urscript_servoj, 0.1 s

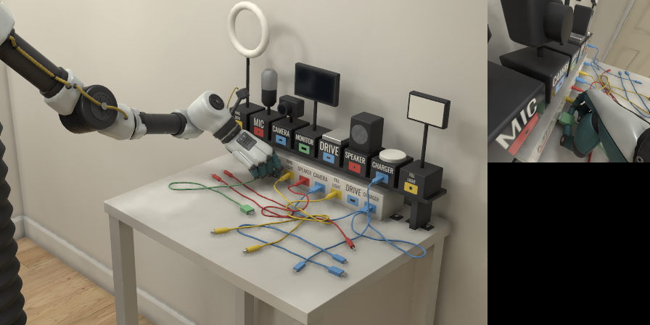R joints 30 24 41 -26 -58 116, 511 -598 16, 39 -16 -91, -29 -96 4, 8, tips 16 30 107, 18 61 110, 6 46 62, -10 43 56, -22 42 50. Torso joints 422. Base. Camera -1057 -1270 809, 83 39 -41, 43 -90 1
servoj([0.5263, 0.4196, 0.7213, -0.4477, -1.0172, 2.0332])
rq_move(233)
set_thumb([0.016, 0.030, 0.107])
set_index([0.018, 0.061, 0.110])
set_middle([0.006, 0.046, 0.062])
set_ring([-0.010, 0.043, 0.056])
set_little([-0.022, 0.042, 0.050])
set_torso([0.422])
set_base([0.000, 0.000, 0.0000])

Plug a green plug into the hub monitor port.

servoj([0.5324, 0.4186, 0.7163, -0.4503, -1.0126, 2.0341])
rq_move(255)
set_thumb([0.019, 0.050, 0.094])
set_index([0.024, 0.036, 0.090])
set_base([0.000, 0.000, 0.0005])
